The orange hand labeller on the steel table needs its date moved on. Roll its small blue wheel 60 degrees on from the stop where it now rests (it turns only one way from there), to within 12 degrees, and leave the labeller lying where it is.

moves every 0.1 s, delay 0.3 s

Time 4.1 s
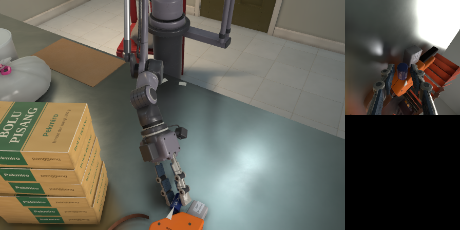C545 R508638325533568434570436469035

hold
hold
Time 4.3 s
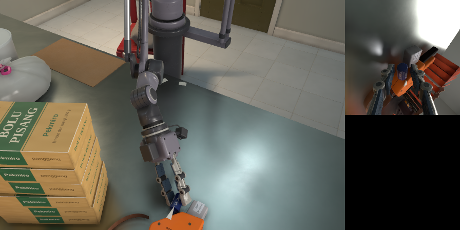C545 R508638325533568434570436469035

hold
R500499499501500503500
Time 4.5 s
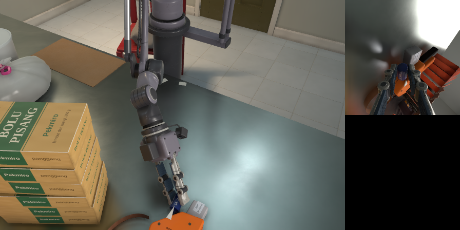C545 R508638325533568434570436469021

R500499499503500507490
R501499500505501511500
R501499500507500515500
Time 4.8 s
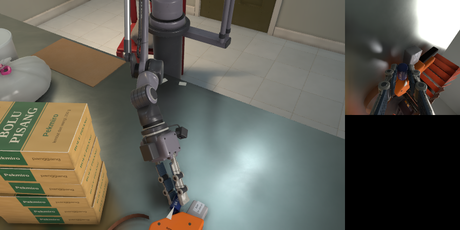C545 R508638325533568434570436469021

R501499500508500517500
R501499499508500517500
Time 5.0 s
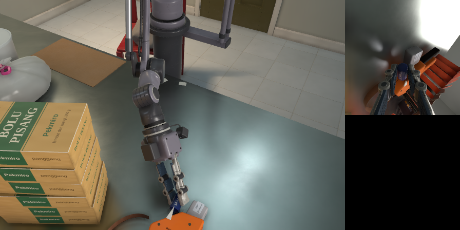C545 R508638325529571436573440468021

R501499499507500517500
R501499499507499517500
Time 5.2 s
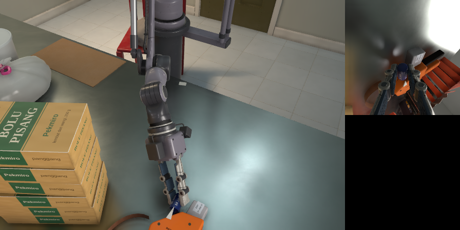C545 R508638325521577440579451464021

R502500499508499517500
R502500499508500517500
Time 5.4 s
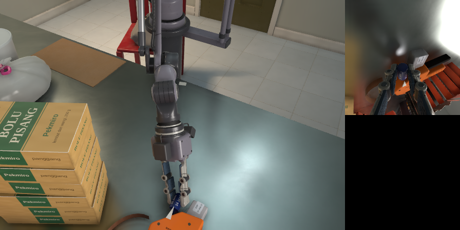C545 R508638325510583444585464461021

R502499500508500517500
R502500500508499517500
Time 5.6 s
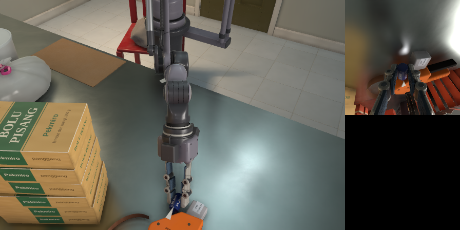C545 R508638325499586449589477460021

R502500499507499517500
R502500499507499517500
